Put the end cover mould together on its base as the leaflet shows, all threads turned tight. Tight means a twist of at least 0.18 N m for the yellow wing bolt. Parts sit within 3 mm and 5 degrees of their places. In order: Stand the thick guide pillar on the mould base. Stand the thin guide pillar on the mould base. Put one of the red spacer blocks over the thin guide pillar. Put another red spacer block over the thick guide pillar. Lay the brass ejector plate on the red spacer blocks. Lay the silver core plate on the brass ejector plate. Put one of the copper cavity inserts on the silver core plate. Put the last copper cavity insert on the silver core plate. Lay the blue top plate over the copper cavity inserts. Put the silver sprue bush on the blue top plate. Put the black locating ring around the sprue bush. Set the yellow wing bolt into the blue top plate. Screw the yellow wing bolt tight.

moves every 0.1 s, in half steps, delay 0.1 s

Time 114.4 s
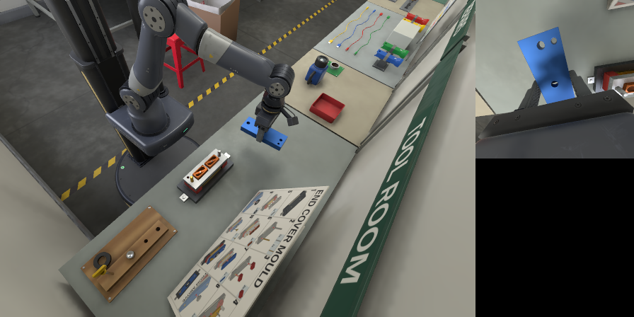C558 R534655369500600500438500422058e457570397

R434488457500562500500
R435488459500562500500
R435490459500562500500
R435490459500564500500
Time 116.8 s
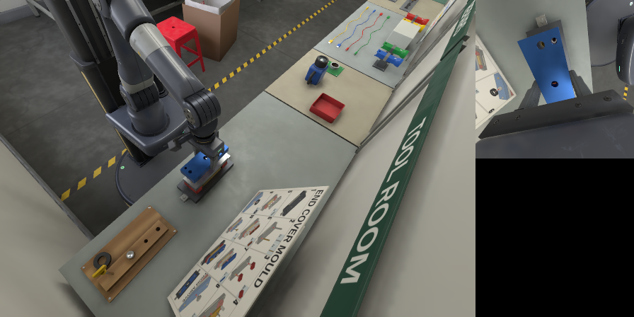C558 R488653339500600501422500562058e434564397

hold
R498498501
R500502500500502500500
R501504502
R498506501
R498506501
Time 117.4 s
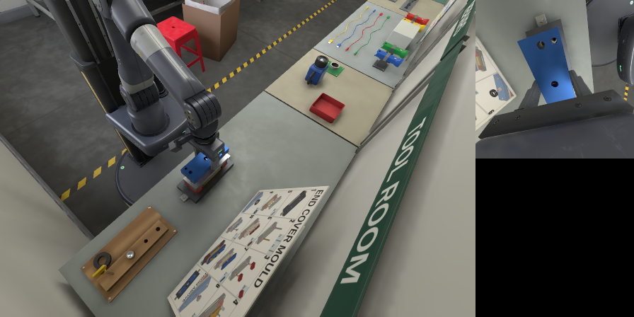C558 R488654339500600501422500563058e435564396

R498508501
R500508500
R500508500
R498508501
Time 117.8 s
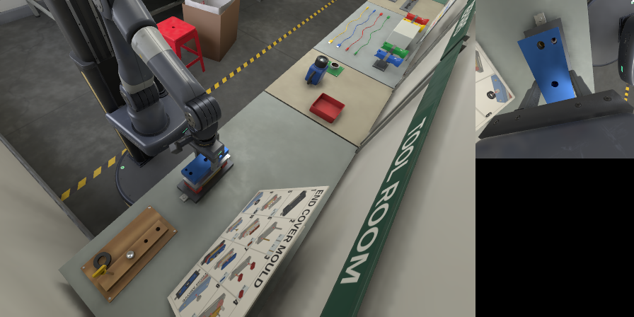C558 R488657339500600501422500563058e436564395

R498508501
R497506499
R497506499
R498508501
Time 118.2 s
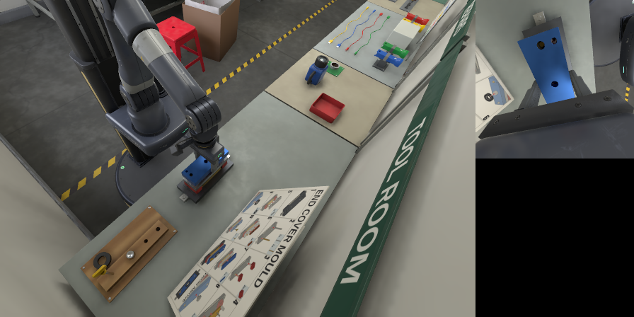C558 R488659339500600501422500563058e436564395

R500508500
R500508500
R498508501
R498508501
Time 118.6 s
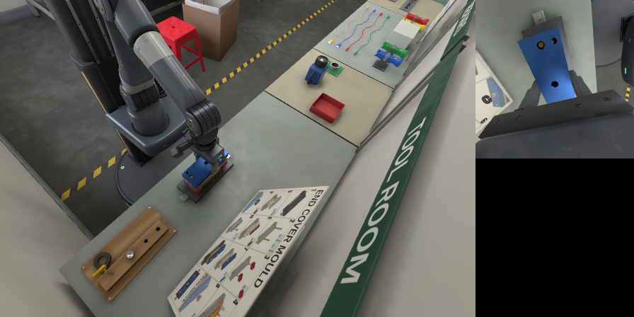C558 R488661339500600501422500563058e437565394

R498506501
R498504501
hold
hold
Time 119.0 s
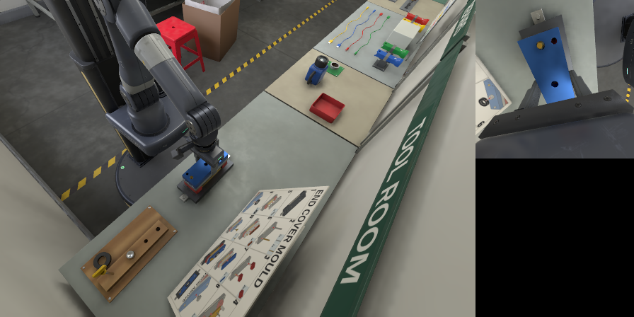C558 R488663339500600501422500563058e437565393

R498496501
hold
hold
hold
R500500500500500500510
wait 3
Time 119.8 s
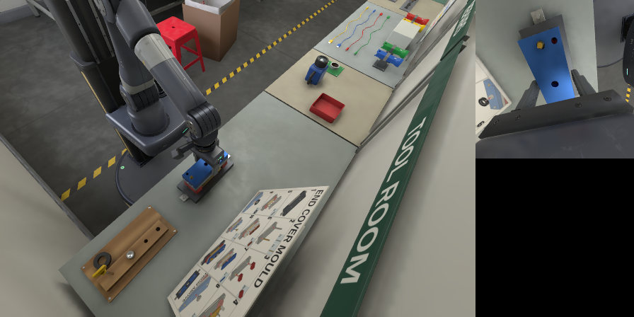C558 R488663339500600501422500563068e437565393

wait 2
R497482499
R496464498
R491458492498498501500
R483462482495494503493
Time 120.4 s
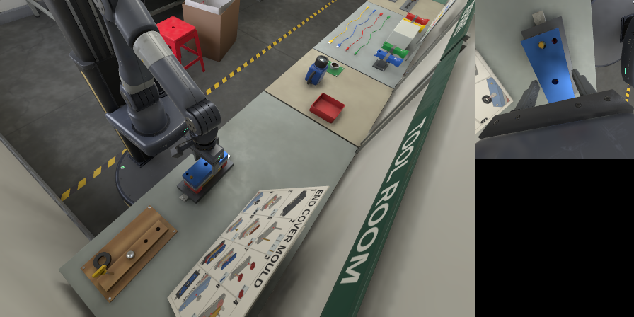C558 R488660339500600501422500563068e436565395

R472472468492486507500
R459484452489480509486
R445496433484474509500
R433500416479468512493
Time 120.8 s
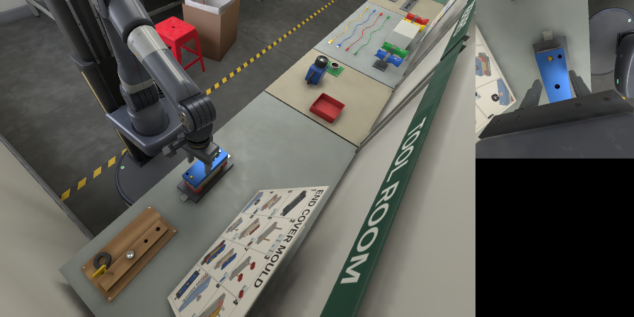C558 R481653330496600493415500553053e433564395

R425504407475464512500
R422504404474464511492
R422504404473462509500
R425506402472462507500
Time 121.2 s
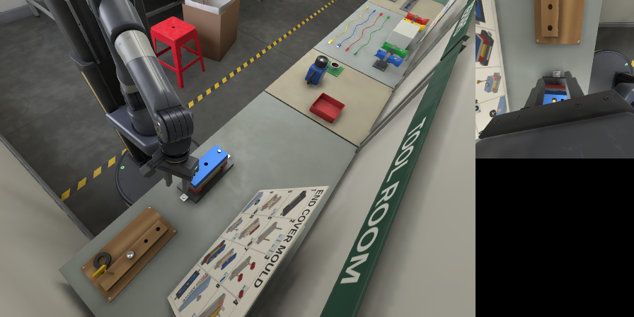C558 R467654313492597477406500533038e431564393

R426506404471462505500
R428506408471464503500
R435510415473468502500
R441516421477470500500
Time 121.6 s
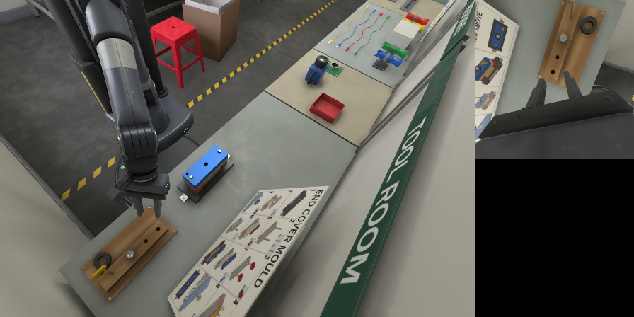C558 R451656293498590456400501505038e428565390

R454522436481476499500
R467526455486482499500
R481526474490490499500
R490522490495496499500
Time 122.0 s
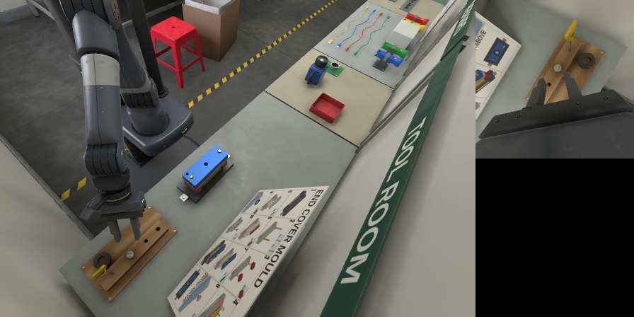C558 R441660279508583445401500486038e425567382

R496514498
hold
R500500500
hold
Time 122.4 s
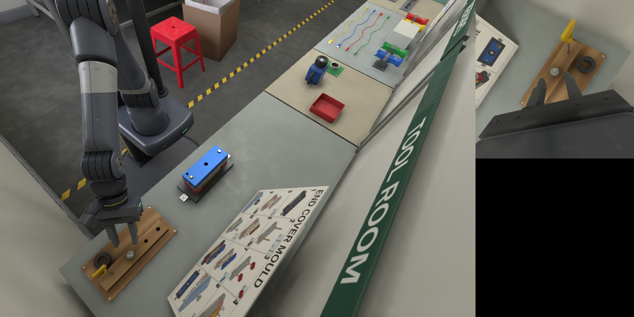C558 R439663277510582443401501484038e425567379

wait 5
R501514490
R504530479
R506538474
R505534476
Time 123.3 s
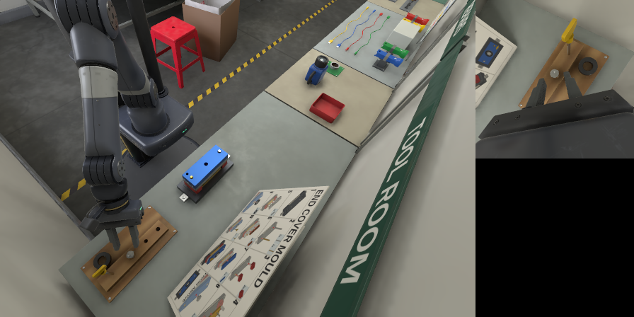C558 R440668274509582443401501484038e426570374

R502528480
R502520487
R500510493
R501502497
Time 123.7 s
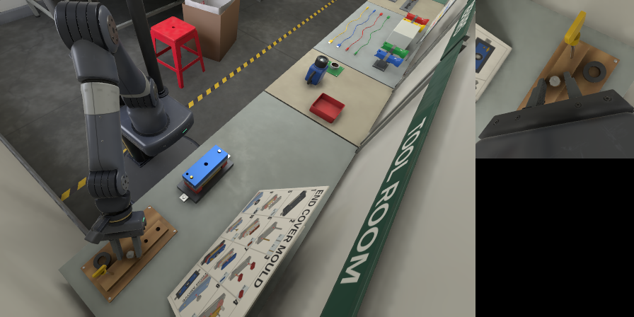C558 R441673270509582443401501484038e427572369

hold
R500498500500500500462
hold
hold
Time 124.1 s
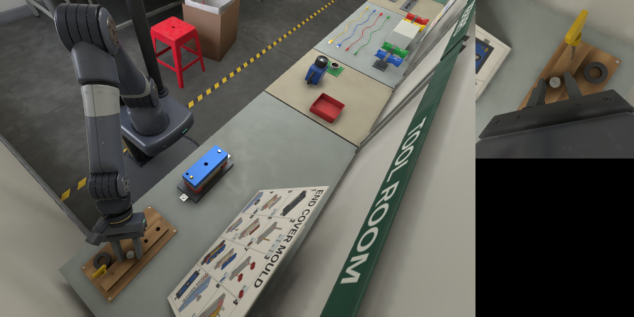C558 R441673270509582443401501484035e427572368

R499500503
hold
hold
hold
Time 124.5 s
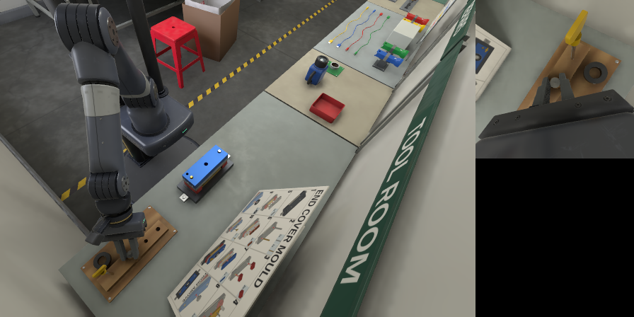C558 R441673270509582443401501484021e427572368

hold
R500482500
R501464502
R504444507500498500500
R509432516500494500500
R525424536500488500500
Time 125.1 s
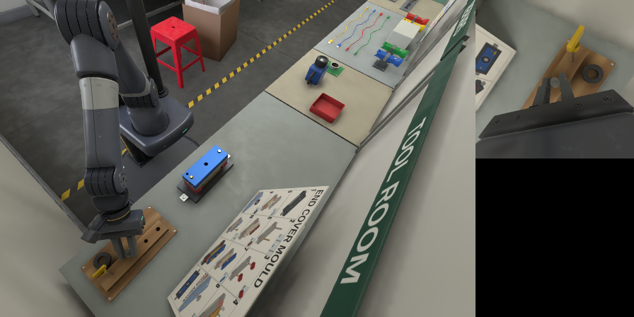C558 R441667270510582443401501484021e426570372

R544428560500482500500
R559444582500478500500
R566464594500474500500
R569482599500472500500
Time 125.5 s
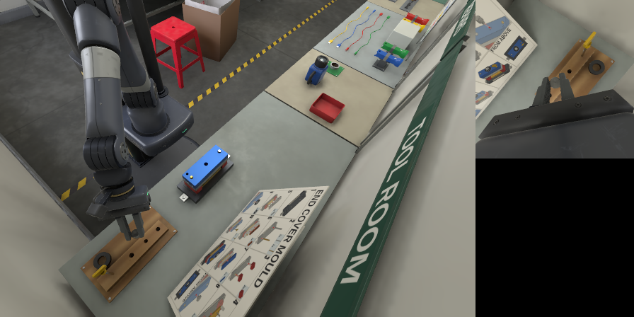C558 R451651285518581445405500470021e425564392

R571490600500470500500
R571496600502470499500
R572496601502470499500
R570496601502470499500
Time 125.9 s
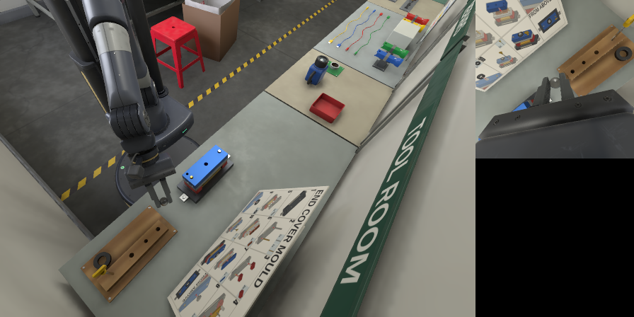C558 R465649304528581449412500452021e423562404

R570498601502470499500
R566498594500472500500
R559498582500476500500
R550502570502480499500
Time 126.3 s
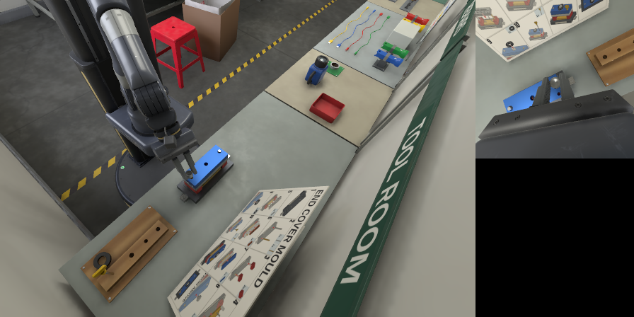C558 R480648325538581456424500435021e418562415

R538506554502484499500
R524512534502488499500
R513512518
R504510507500498500500
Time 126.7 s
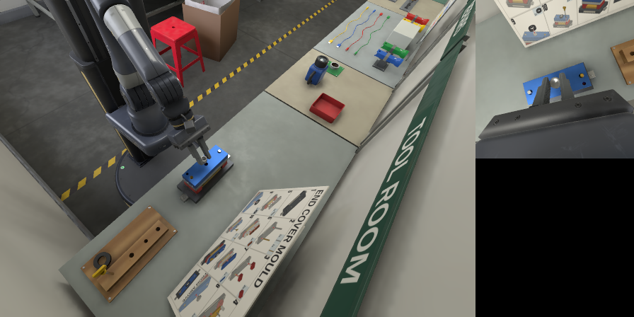C558 R489650338543582462433500425021e416562417

R502504503
hold
hold
hold
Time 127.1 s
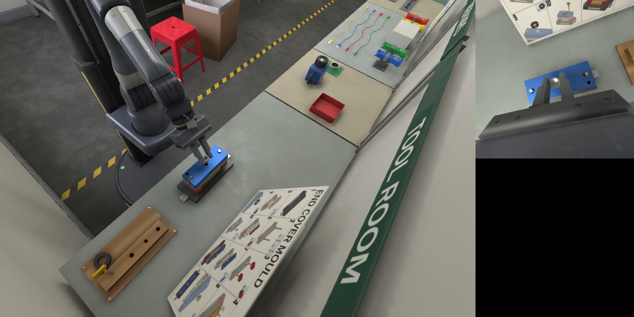C558 R489651338543582462434500425021e416562417

R499500498
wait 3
R500502500
R500504500
R500508500
R500510500
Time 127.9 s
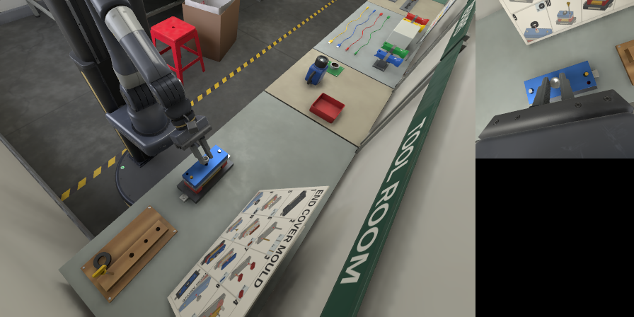C558 R489652338543582462434500425021e416562416

R499510498
R497510499
R498508501
R500508500
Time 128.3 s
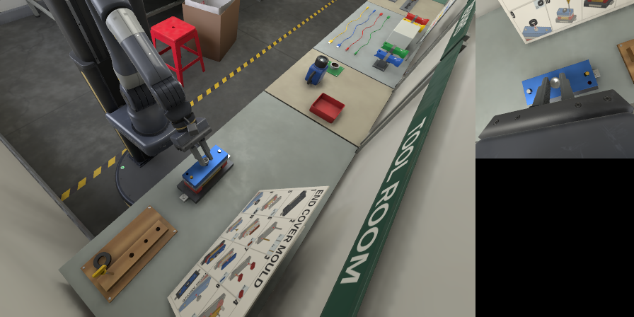C558 R489654338543582462434500425021e417562415

R500510500
R499512498
R497510499
R497508499
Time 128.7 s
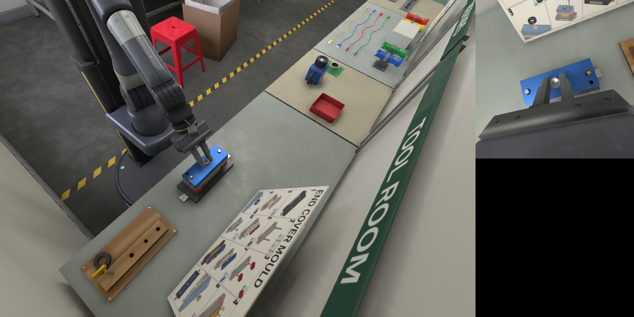C558 R489656338543582462434500425021e418562414

R499508498
hold
hold
R500500500
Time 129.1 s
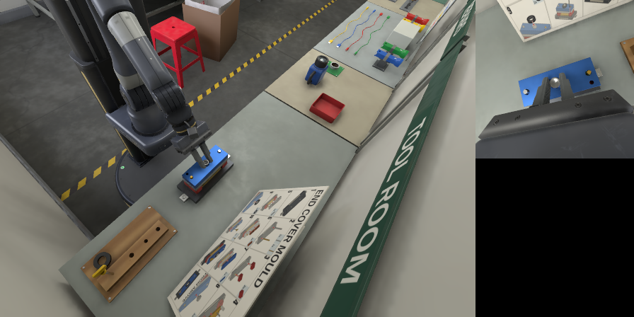C558 R489657338544581462434500425021e419562413

hold
hold
hold
R499500498500500500511
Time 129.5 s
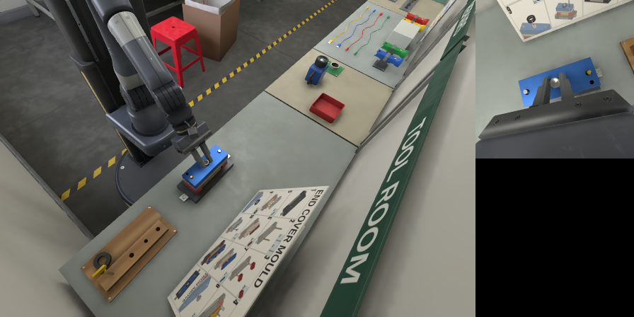C558 R489657338543582462434500425021e418562414

hold
hold
hold
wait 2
R491486508
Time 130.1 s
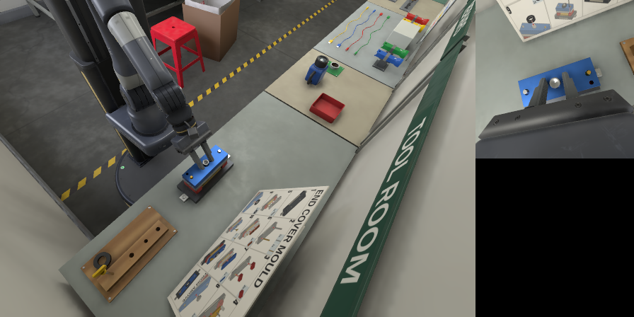C558 R489657338543582462434500425032e419562413

R477472513500500500507
R463474503
R451484487500502500508
R448498474500504500500
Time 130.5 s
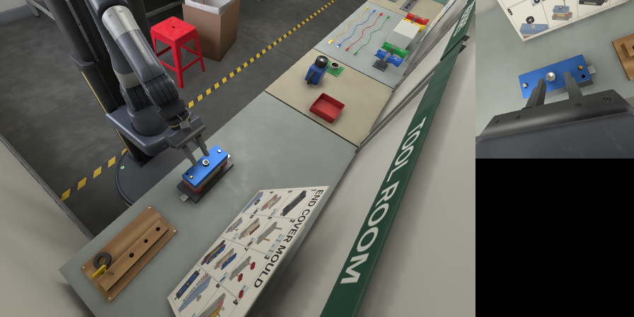C558 R484653339543581461434500425043e414562419

R447508468500504500506
R440514463500504500500
R429518458500506500506
R415522445501508502500
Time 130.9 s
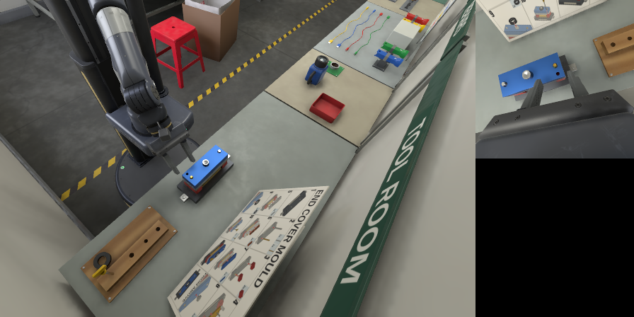C558 R469655331543581460431501428058e417562420

R404524433501508502500
R404524422500508500500
R408524412498508501500
R415522406498508501500
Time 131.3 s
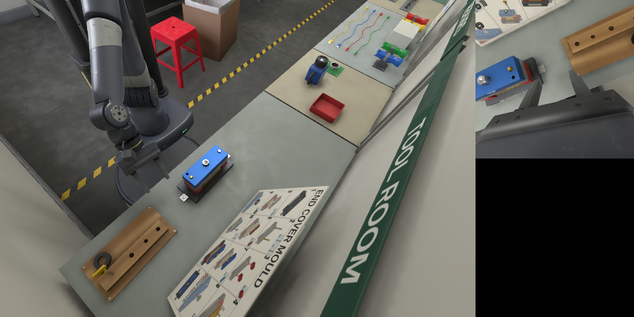C558 R451659317541581458427501431058e421562411

R420520401499510503500
R423518399501510502500
R426518400500508500500
R432516406498508501500
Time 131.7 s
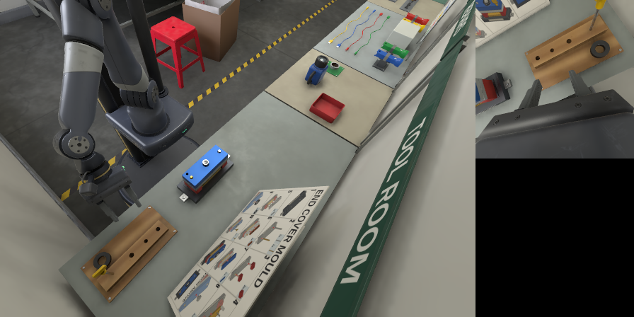C558 R434663296538581456423501436058e419564391

R437514411498508501500
R448512426498508501500
R459510441
R472506459498504501500
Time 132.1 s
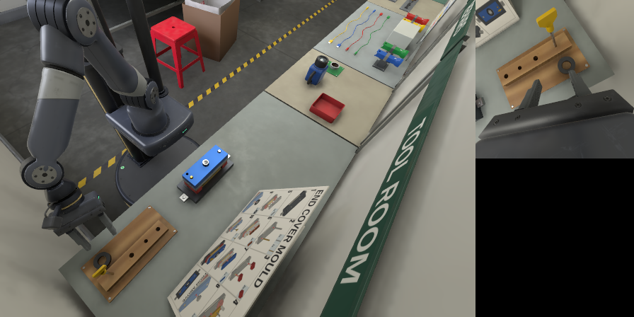C558 R420667277535581454420501440058e413571372

R481504472
R490500487500502500500
hold
R500498500
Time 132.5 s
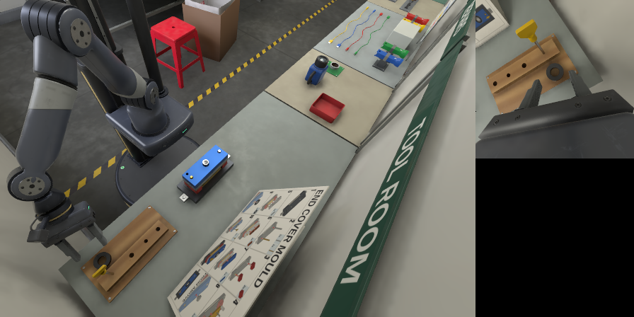C558 R417667273535581453419501441058e412573369

hold
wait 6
R508516493
R514530485
R518536478
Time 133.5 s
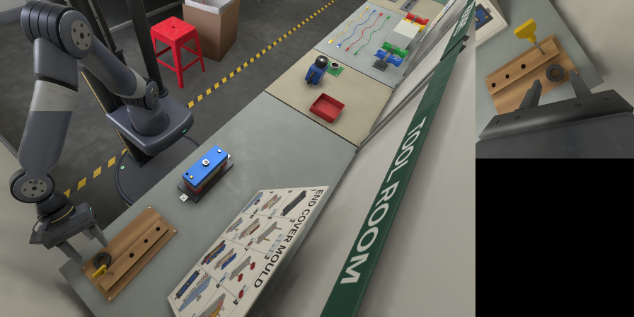C558 R418670272535581453419501441058e412573368

R516534479
R513528486
R508518491
R506508494
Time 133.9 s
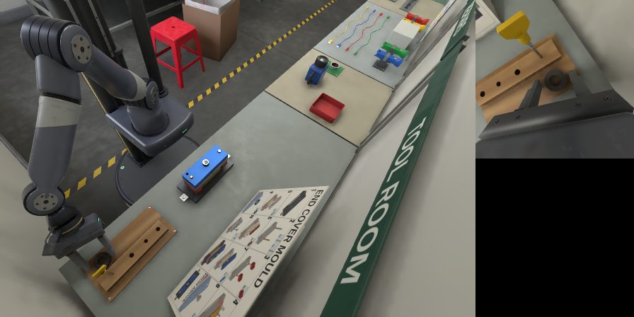C558 R421676267535581453419501441058e412577361

R503504498
R500500500
hold
R498500501500500500460
R500500500500500500460
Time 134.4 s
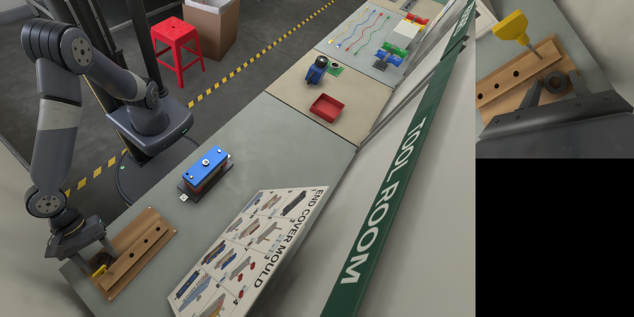C558 R421677267535581453419501441058e412578360

R501498502500500500460
R501498502500500500460
R501498502500500500490
R500500500500500500490
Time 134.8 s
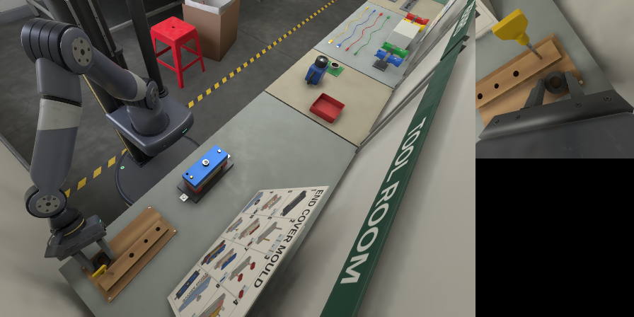C558 R421677267534581453419500441043e412578360

R501498502500500500490
hold
hold
R500500500
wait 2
R502478503
R508456509
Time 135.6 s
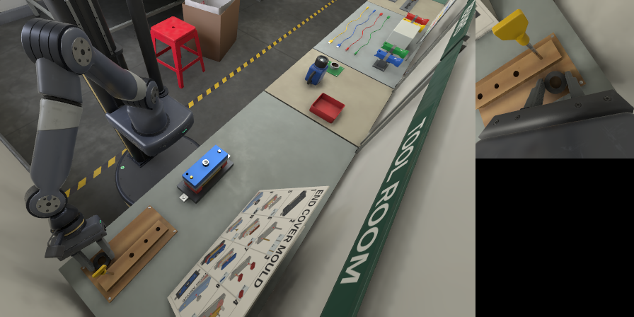C558 R422676267534581453419501441043e413577361

R526438529500498500500
R548436551500494500500
R566444570500492500500
R578458582500492500500
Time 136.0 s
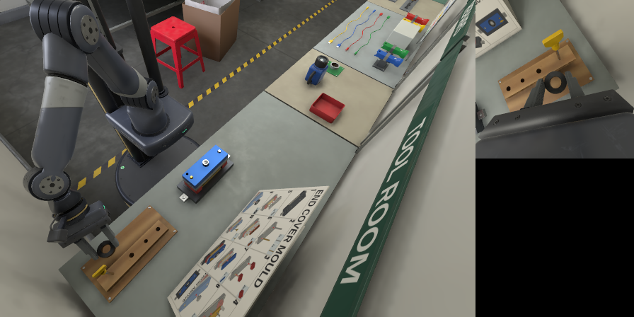C558 R429664274535581454420500439043e416572370

R585466592500492500500
R585474592500492500500
R585478592502492499500
R584478590502492499500
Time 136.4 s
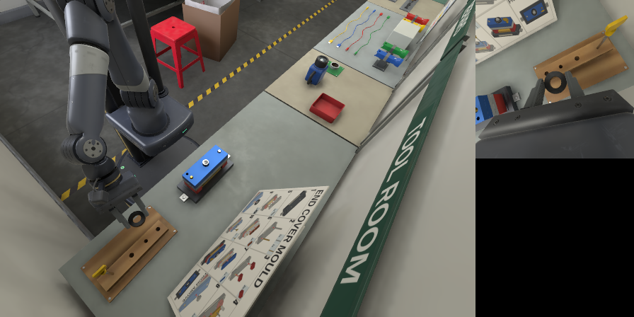C558 R447658294537581456424500435043e421565388

R585478592500490500500
R585478592500490500500
R584478590502490499500
R587478591502492499500
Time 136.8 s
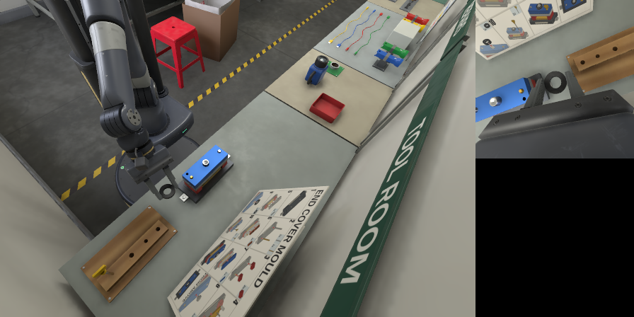C558 R466653314540582458428500430043e422562405

R581480585499492498500
R575482577499492498500
R564488567502492499500
R551494552502494499500
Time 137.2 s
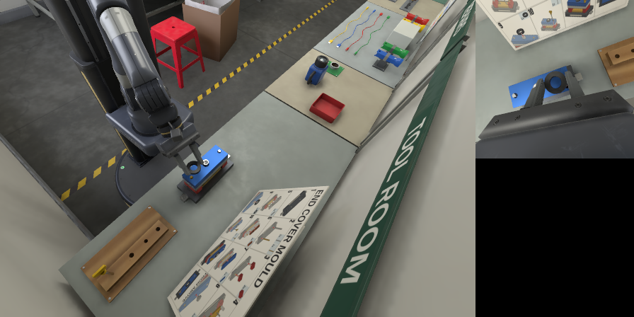C558 R483649332542581460432499427043e417562416

R533502534
R517508518
R508508507
R504504502
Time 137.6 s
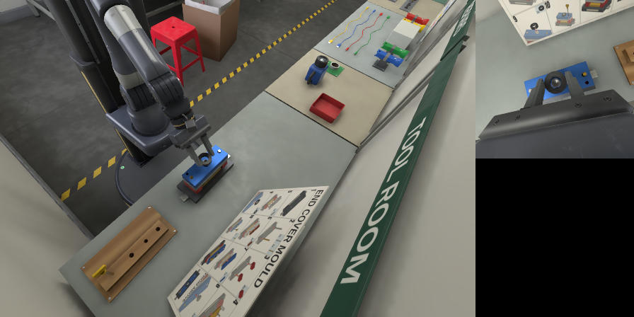C558 R489650338543581461433500425043e415562417

R500500500500498500500
hold
hold
hold
